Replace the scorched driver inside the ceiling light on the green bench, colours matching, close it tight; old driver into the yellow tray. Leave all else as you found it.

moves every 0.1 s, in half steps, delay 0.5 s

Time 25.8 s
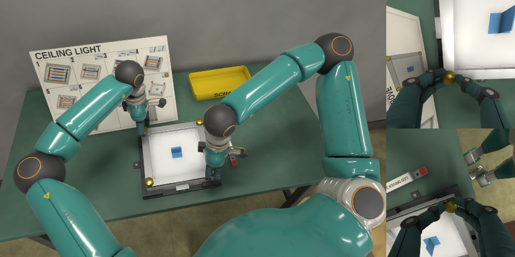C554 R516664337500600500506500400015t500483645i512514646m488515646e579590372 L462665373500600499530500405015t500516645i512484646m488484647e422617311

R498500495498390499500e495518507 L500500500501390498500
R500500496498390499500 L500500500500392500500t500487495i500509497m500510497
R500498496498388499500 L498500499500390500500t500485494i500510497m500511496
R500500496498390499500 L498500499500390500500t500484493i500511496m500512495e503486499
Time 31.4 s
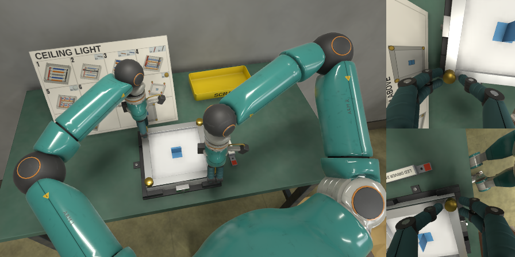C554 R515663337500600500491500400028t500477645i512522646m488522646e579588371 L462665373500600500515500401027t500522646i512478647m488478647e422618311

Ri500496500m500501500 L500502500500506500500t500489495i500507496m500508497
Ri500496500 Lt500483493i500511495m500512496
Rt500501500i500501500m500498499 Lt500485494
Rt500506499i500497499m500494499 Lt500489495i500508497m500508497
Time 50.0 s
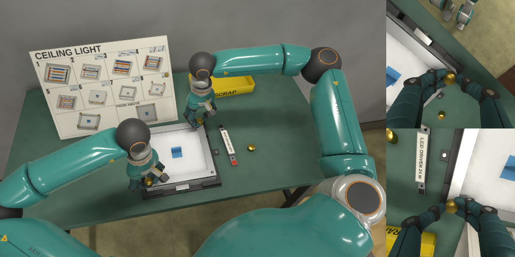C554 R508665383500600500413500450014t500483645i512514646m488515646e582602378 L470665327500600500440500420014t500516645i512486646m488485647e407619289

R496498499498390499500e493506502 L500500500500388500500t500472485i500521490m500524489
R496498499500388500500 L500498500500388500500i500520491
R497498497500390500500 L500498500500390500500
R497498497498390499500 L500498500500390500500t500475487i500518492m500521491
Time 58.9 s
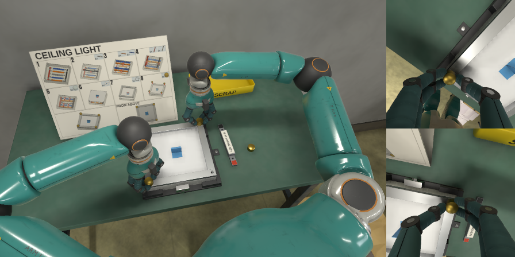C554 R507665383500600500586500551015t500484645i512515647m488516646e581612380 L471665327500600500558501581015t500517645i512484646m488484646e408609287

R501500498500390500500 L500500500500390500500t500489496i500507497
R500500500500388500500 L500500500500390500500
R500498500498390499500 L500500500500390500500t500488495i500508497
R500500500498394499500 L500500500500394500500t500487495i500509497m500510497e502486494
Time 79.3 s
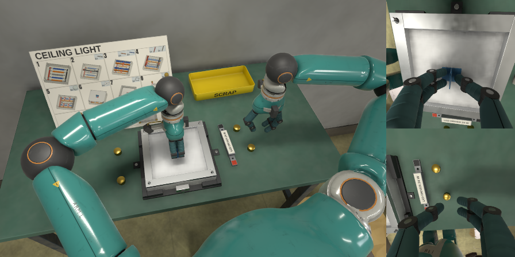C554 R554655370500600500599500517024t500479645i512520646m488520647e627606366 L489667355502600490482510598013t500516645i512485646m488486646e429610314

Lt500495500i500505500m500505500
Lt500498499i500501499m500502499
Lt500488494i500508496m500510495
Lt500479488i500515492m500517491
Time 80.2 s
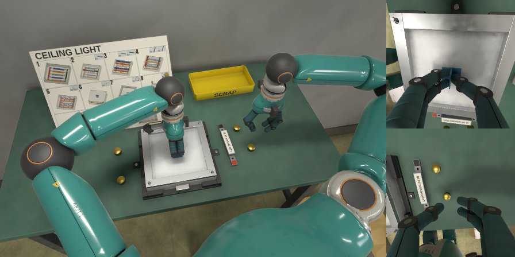C554 R554655370500600500599500517024t500479645i512520646m488520647e627606366 L489667355502600490482510598000t500507645i512493646m488493646e429610314

L500474500
L500472500
L500470500
L500478500
hold
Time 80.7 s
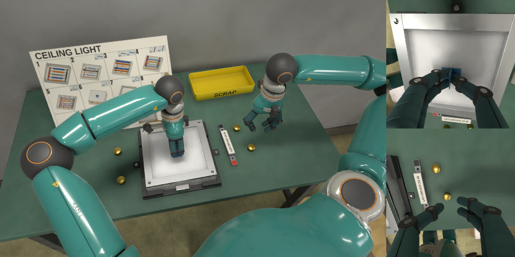C554 R554655370500600500599500517024t500479645i512520646m488520647e627606366 L489665355502600490482510598000t500506645i512493646m488493646e429609314

hold
L477496493
L452492486
L432492483499502497500
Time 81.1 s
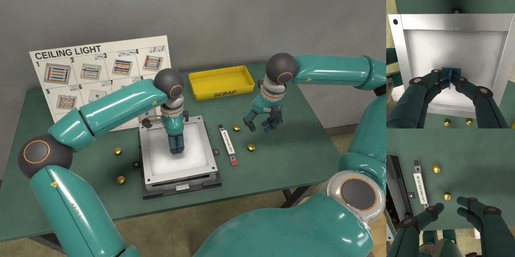C554 R554655370500600500599500517024t500479645i512520646m488520647e627606366 L489660355502600490482510598000t500506645i512493646m488493646e429607314

L424492480e453498450
L416494479e453496444
L414496478
R500500500 L412500477
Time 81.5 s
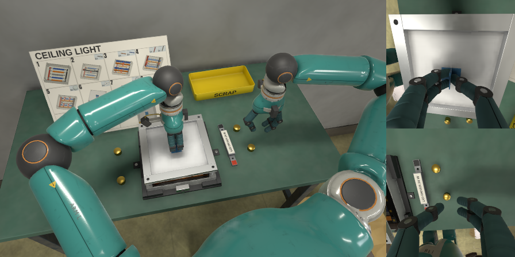C554 R554655370500600500599500517024t500479645i512520646m488520647e627606366 L486659354502600490482510598000t500506645i512493646m488493646e426606310

L412498479
L412498477
L412498477
L412498477
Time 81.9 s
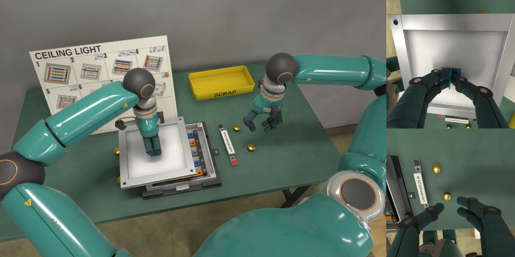C554 R554655370500600500599500517024t500479645i512520646m488520647e627607366 L471657350503599490483510598000t500506645i512493646m488494646e418606302

L412498477e478498445
L412498477
L414500478
L414506478
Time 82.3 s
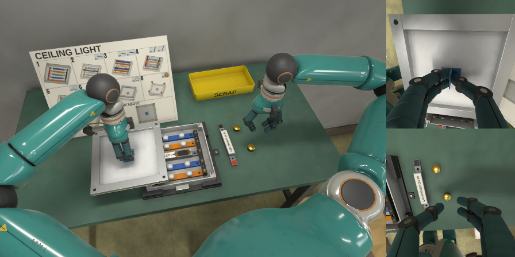C554 R554655370500600500599500517024t500479645i512520646m488520647e627607366 L452657345504599490483511598000t500506645i512493646m488494646e409608289

L416512479501500503500
L432528481
L452544486
L474558495
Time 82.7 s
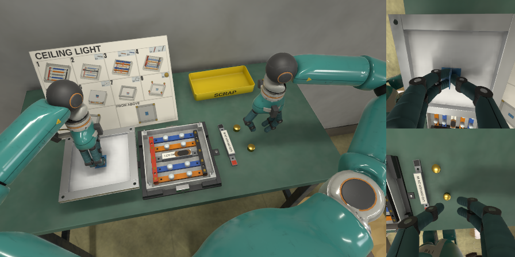C554 R554655370500600500599500517024t500479645i512520646m488520647e627606366 L433657341504599490483511598000t500506645i512493646m488494646e404608277

L490566498
L500554500
L502538501
L502522501
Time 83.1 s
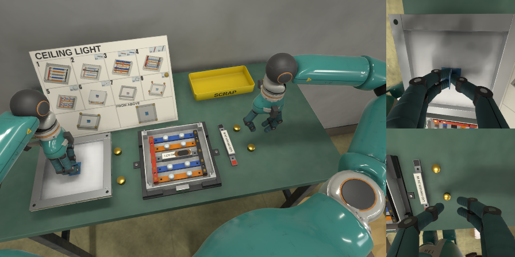C554 R554655370500600500599500517024t500479645i512520646m488520647e627606366 L415661336503599490483510598000t500506645i512493646m488494646e401611268

L500514500
L500506500e502492501
Le501496503
hold
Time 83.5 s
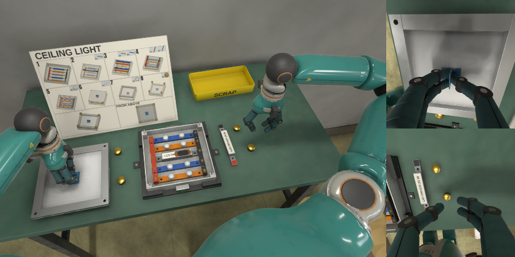C554 R554655370500600500599500517024t500479645i512520646m488520647e627606366 L412674335503599490483510598000t500506645i512493646m488494646e400615267

hold
L500498500
hold
hold
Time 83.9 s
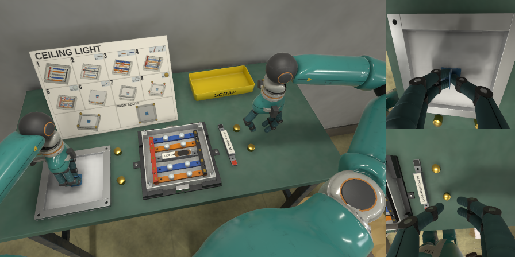C554 R554655370500600500599500517024t500479645i512520646m488520647e627607366 L412677336503599490483510598000t500506645i512493646m488494646e400615267

hold
L500500500t500480488i500516492m500518491
Lt500491496i500507497m500508497
Lt500501500i500499500m500499500
Lt500502500i500498500m500498500
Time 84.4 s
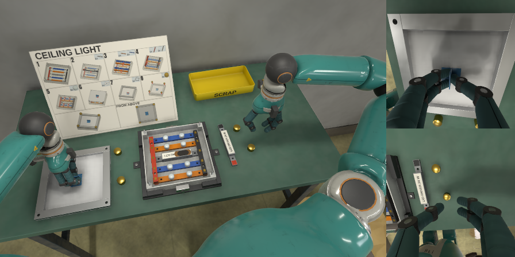C554 R554655370500600500599500517024t500479645i512520646m488520647e627607366 L412677336503599490483510598000t500507645i512493646m488493646e400615267

L500502500t500503500i500497500m500497500
Lt500503500i500496500m500496500
Lt500507500i500494500m500494500
Li500496500
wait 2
L500498500t500503500i500497500m500497500
L500482500i500497501
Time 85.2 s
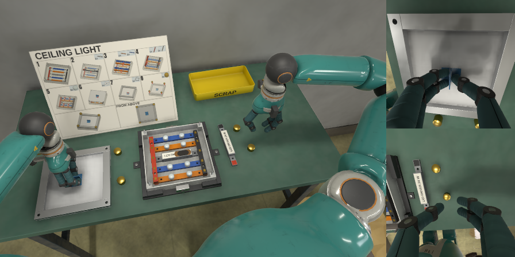C554 R554655370500600500599500517024t500479645i512520646m488520647e627607366 L412677336503599490483510598004t500511645i512489646m488489647e400615267

L500460500
L510434502499508502500
L525416503499518502500
L555432508500538506500
L584464515500560511500
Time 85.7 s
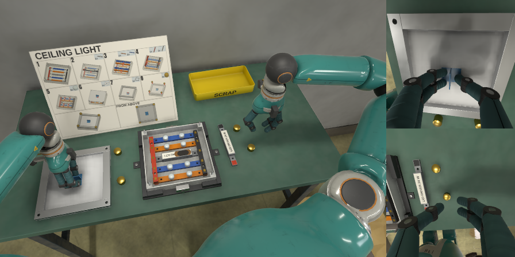C554 R554655370500600500599500517024t500479645i512520646m488520647e627607366 L412677336503599490483510598014t500516645i512485646m488485647e400615267

L602488519498574512500e519486558
L606498519493576512500
L608502520491578512500
L606502519489576513500e542488587
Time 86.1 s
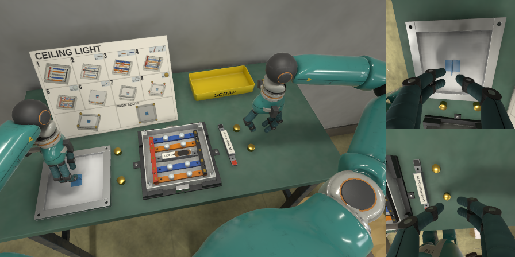C554 R554655370500600500599500517024t500479645i512520646m488520647e627606366 L415662336501600490493510599018t500518645i512483647m488483647e401611269

L606502519487576512500e555472587
L606502519482574513500e568458586
L606508519481572512500e581452584
L601516517481568512500e588460578
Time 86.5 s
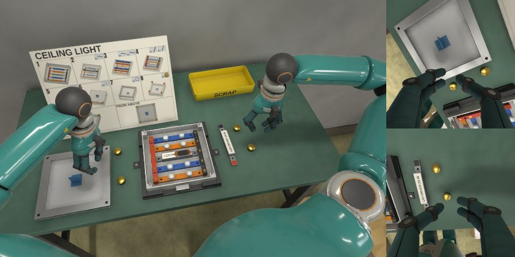C554 R554655370500600500599500517024t500479645i512520646m488520647e627606366 L437660340486599491545514588018t500518645i512483647m488483647e406609284

L570530512484548509500e567476555
L536542507492526503500e537496531
L510532502
L503514499500502500500
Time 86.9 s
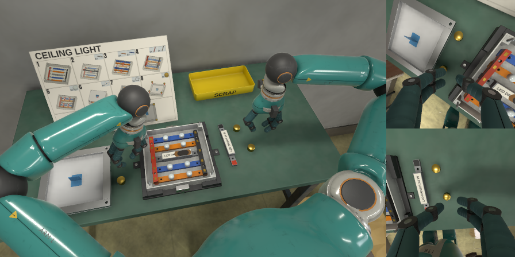C554 R554655370500600500599500517024t500479645i512520646m488520647e627606366 L460660344471595492583529547018t500518645i512483647m488483647e421601303

hold
hold
L497514501
L497526503500498500500
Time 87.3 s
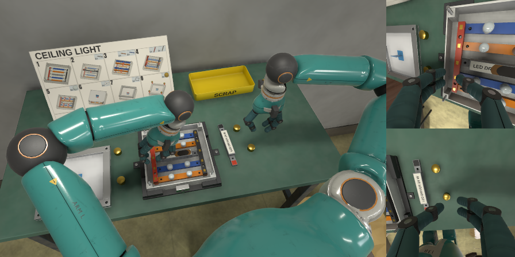C554 R554655370500600500599500517024t500479645i512520646m488520647e627606366 L472666346463593493591538518018t500518645i512483647m488483647e431598311

L497526501
L500520500
L500516500
L500514500
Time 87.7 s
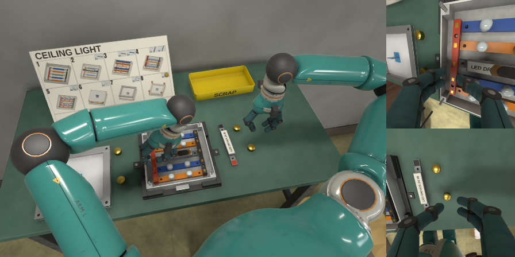C554 R554655370500600500599500517024t500479645i512520646m488520647e627607366 L473668346463593493591538517018t500518645i512483647m488483647e431599312

L500510500
hold
Lt500497501i500505500m500504500
Lm500505500
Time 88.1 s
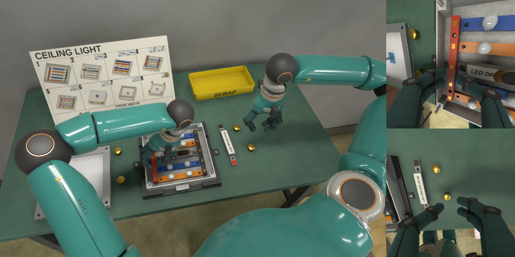C554 R554655370500600500599500517024t500479645i512520646m488520647e627607366 L472673346463593493591538518018t500518645i512483647m488483647e431602313

Lt500496501i500501500m500501500
Lt500495500m500499500
Lt500494498i500507498m500506498
Lt500483491i500517493m500516493
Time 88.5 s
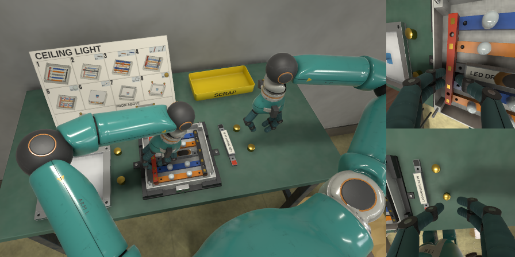C554 R554655370500600500599500517024t500479645i512520646m488520647e627607366 L472674346463593493591538518017t500517645i512483647m488483647e431602313

Lt500474484i500526488m500525489
Lt500472482i500527486m500526487
Li500526487
Lt500473484m500525488
hold
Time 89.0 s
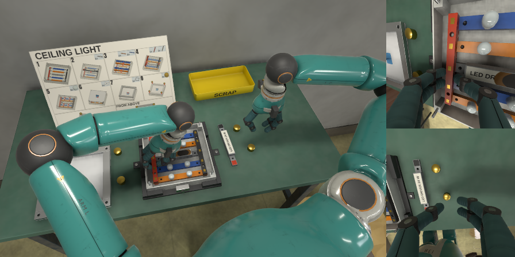C554 R554655370500600500599500517024t500479645i512520646m488520647e627607366 L472674346463593493591538518012t500513646i512484647m488484647e431602313

hold
L500494500
L500490500
L500486500
L500482500
L500478500
L500470500
L500462500
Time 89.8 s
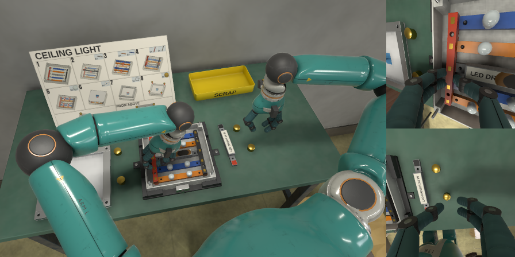C554 R554655370500600500599500517024t500479645i512520646m488520647e627607366 L472675346463593493591537517008t500512644i512486647m488486646e431602313

L500460500
L500474500
L500492500
L500500500
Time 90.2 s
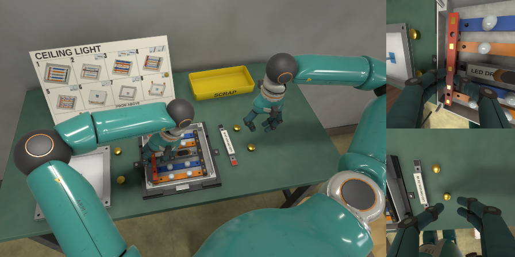C554 R554655370500600500599500517024t500479645i512520646m488520647e627607366 L472671346463593493591538517008t500512644i512487646m488486646e431601313

hold
L496500499
L477500498
R496500499t500503500i500497500m500497500 L452500497e470498472
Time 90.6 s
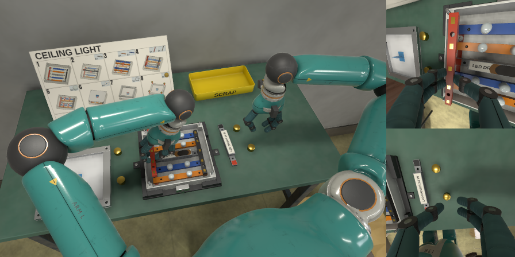C554 R554655370500600500599500517024t500479645i512520646m488520647e627607366 L472664346463593493591538518008t500512644i512487646m488486646e431597311

R479502492501500496500t500503499i500498499m500497499 L423500494e453500454
R456504486502500490500t500503500i500498500m500498500 L405498492e445504443
R429506478504500484500i500498500m500498500 L397500491e443506436
R412508473505500481500i500499501m500499501 L396500493
R405508468504500478500t500502499i500498499m500497499 L394498492
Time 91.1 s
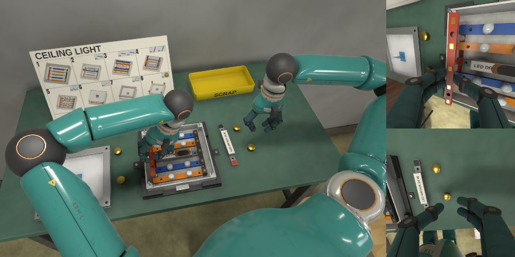C554 R554655370500600500599500517024t500479645i512520646m488520647e627607366 L470663346463593493591538517008t500512644i512487646m488486646e429598310

R403508468504500478500t500500501i500500501m500500499e350480518 L393498489
R403508468504500478500m500501500e354464496 L397498491
R405510468506500479500t500499501i500501501e358458478 L398498491
R407518469505500481500e366460464 L397498491499500502500
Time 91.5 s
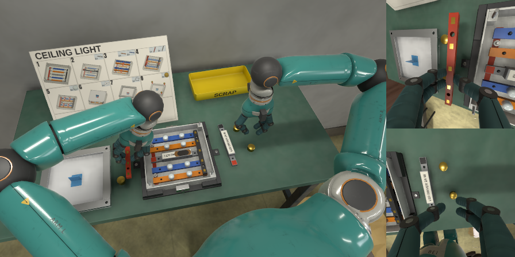C554 R543656366509600502598491517018t500482645i512517646m488517647e607606376 L449663344463593493591537518008t500512644i512487646m488486646e416599295

R416526473505500482500e380478461 L401498490
R445538481502500488500e419506476 L417500492
R476542491e460516491 L440498494
R494528498e489512500 L471498498
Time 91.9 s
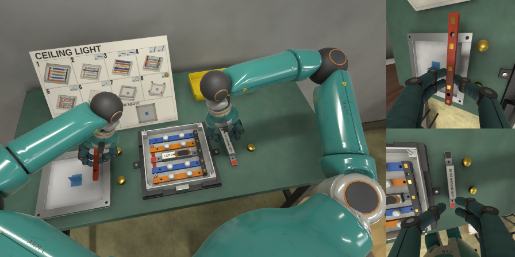C554 R524658360524597503596476516017t500482646i512517647m488516646e582602377 L428663343464593493591537518008t500512644i512487646m488486646e409601284

R500508500e499506502 L494498500
L500500500
hold
R500502500
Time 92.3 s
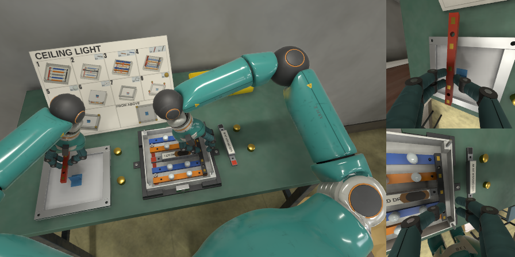C554 R507664354537593506591463515018t500482646i512517647m488517647e557598370 L407663341463593492591537517008t500512644i512487646m488486646e405603275

R500514500
R501526498499500502500
R503526499
R503520499 L500500500
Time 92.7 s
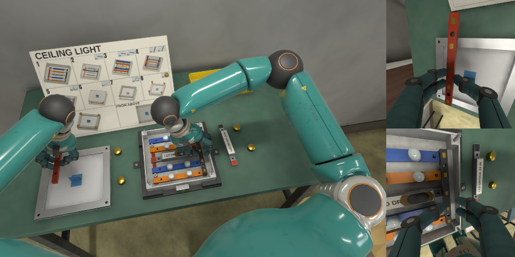C554 R507667354537593506592463515018t500482646i512517647m488517647e555599371 L404663341463593492591538517008t500512644i512487646m488486646e404604273

R500516500
R500514500
R500508500
R500504500
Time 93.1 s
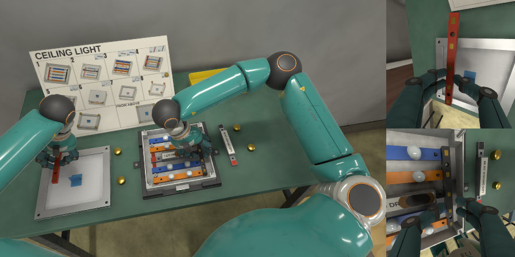C554 R507672353536593506592464516018t500482646i512517647m488517647e555602372 L404663341463593492591538517008t500512644i512487646m488486646e404604273

Rt500504500i500494500m500495500
Rt500505500
Rt500505500i500499499m500499499
Rt500503500i500500499m500501499
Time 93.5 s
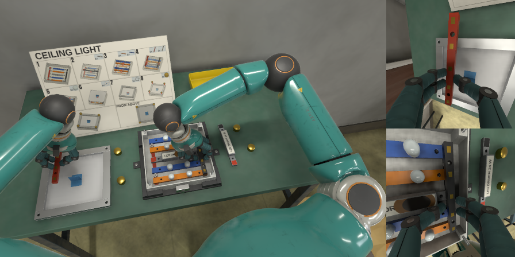C554 R507674353536593506592464515018t500483646i512517647m488517647e555603372 L404663341463593493591538517008t500512644i512487646m488486646e404604273

Rt500511495i500488495m500489496
Rt500522488i500478491m500479492
Rt500529481i500471486m500472487
Rt500528482i500472487m500474488
Ri500473487
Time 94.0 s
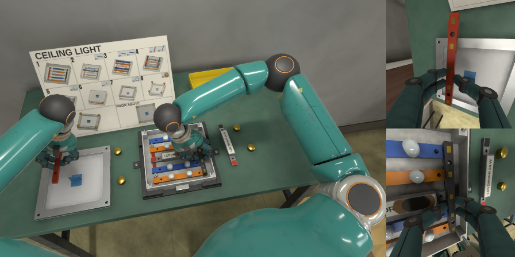C554 R507674354536593506592464515013t500486646i512516648m488516647e555603372 L404663341463593492591538517008t500512644i512487646m488486646e404604273

Rt500527484
Rm500474488
hold
R500494500
R500490500
R500486500
R498480499
R498478499
R500472500
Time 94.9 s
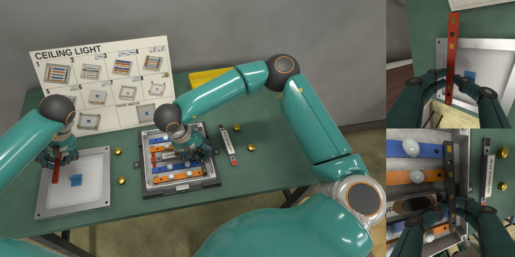C554 R507675353536593506592464515008t500489644i512515647m488515646e555603372 L404663341463593492591538517008t500512644i512487646m488486646e404604273

R500462500
R500458500
R500474500
hold
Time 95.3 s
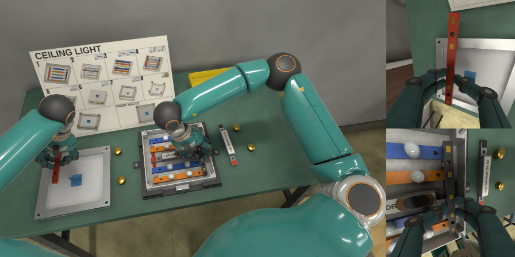C554 R507672353536593506592464516008t500489645i512514646m488514646e555602372 L404663341463593493591538517008t500512644i512487646m488486646e404604273

hold
R501502487502524505500
R503502475504550512500e518488503
R504500472504562512500e525484503
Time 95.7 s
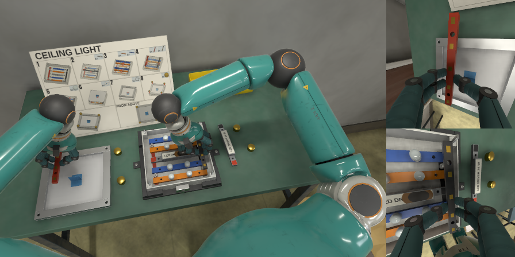C554 R507663354536593506592464516008t500489645i512514646m488514646e557598371 L404663341463593492591538517008t500512644i512487646m488486646e404604273

R503502469502566511500e526488504
R502504467501570509500
R503506469500566506500
R503520480499544504500
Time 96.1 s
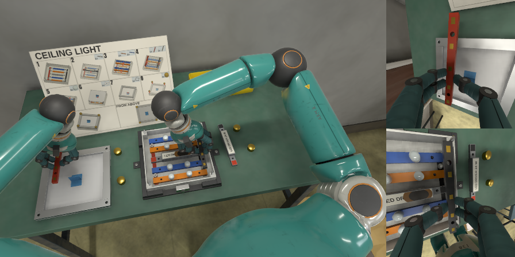C554 R507663352534594502594466503008t500488645i512514646m488514646e558597371 L404663341463593492591538517008t500512644i512487646m488486646e404603273

R502532490499522502500
R500526496
R500516500
hold
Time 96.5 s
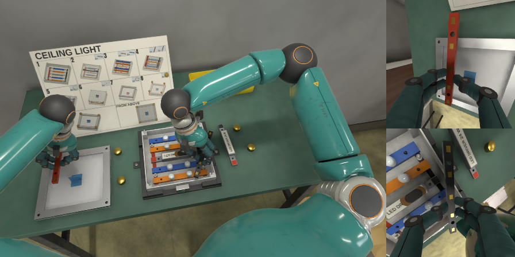C554 R507664344524596489586473456008t500489645i512514646m488514646e564595372 L404663341463593492591538517008t500512644i512487646m488486646e404604273

hold
Rt500528482i500475488
R500504500
R500500500
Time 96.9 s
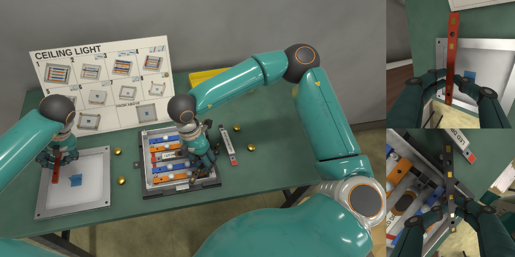C554 R507669342521597485578474444008t500489645i512514646m488514646e564597373 L404663341463593492591538517008t500512644i512487646m488486646e404604273

hold
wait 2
Rt500525486i500479491m500479491
Rt500511495i500491497m500491497
Rt500499500i500501500m500501500
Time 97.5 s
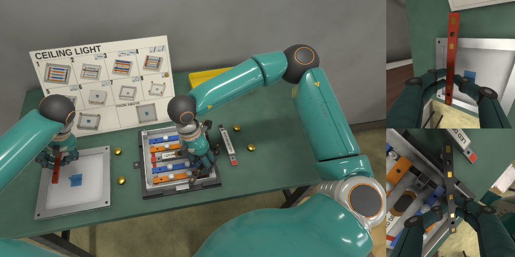C554 R507669342521597485578474444008t500488645i512513646m488514646e564597373 L404663341463593492591538517008t500512644i512487646m488486646e404604273

Rt500498500i500502500m500502500
Rt500498500i500503500m500503500
Rt500497500i500503500m500504500
Rt500497500i500503500
Rt500497500m500502500
Rt500497500
Rt500497500i500501500
hold
R500486500
R500470500500502500500
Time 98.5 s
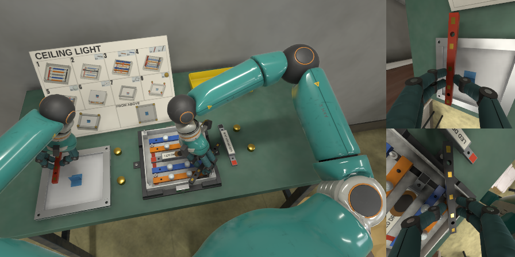C554 R507669342521597485579474444019t500482645i512518647m488519646e564597373 L404663341463593492591538517008t500512644i512487646m488486646e404604273

R492456505504510501500
R482452514509522504500t500498500i500502500m500503500
R462466526516546508500
R440486539525570514500i500502500
R431502547526580516500
R434510545523578517500e477480481
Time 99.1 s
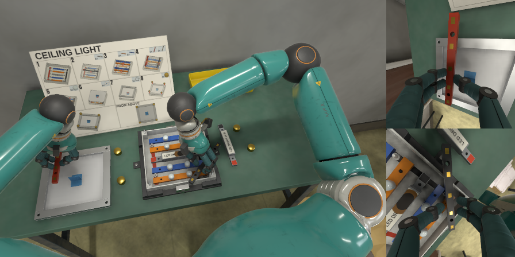C554 R507665342521597485578474443022t500480645i512519647m488519646e565594372 L404663341463593492591538517008t500512644i512487646m488486646e404604273

R454524532516556515500
R477534515507530509500
R493528506
R499512502
